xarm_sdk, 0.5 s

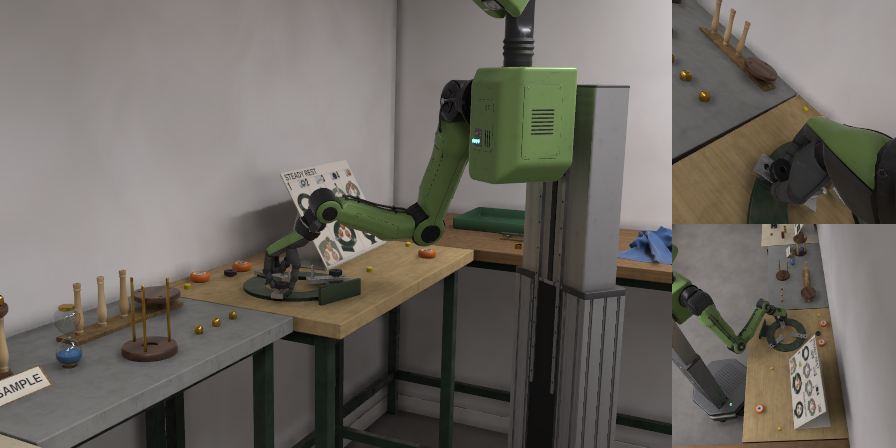R 478 -325 38, 0 0 -100, 82 -58 0, 18, tips 14 24 125, 15 69 125, 6 45 69, -10 42 61. Base. Camera 1032 1471 537, -35 -92 -18, -93 36 1
arm.set_servo_cartesian([478.2, -324.6, 37.7, -179.8, -0.1, 54.9])
arm.set_gripper_position(158)
arm.move_thumb(13.7, 24.3, 124.7)
arm.move_index(14.6, 69.2, 125.0)
arm.move_middle(6.3, 45.2, 69.2)
arm.move_ring(-10.1, 42.4, 61.5)
base.move(0.0, 0.0, 0.0)

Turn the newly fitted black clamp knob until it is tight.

arm.set_servo_cartesian([478.2, -324.7, 37.7, -179.8, 0.0, 54.8])
arm.set_gripper_position(145)
arm.move_thumb(-3.6, 27.2, 124.3)
arm.move_index(32.1, 66.5, 124.6)
arm.move_middle(6.3, 45.2, 69.3)
arm.move_ring(-10.0, 42.4, 61.1)
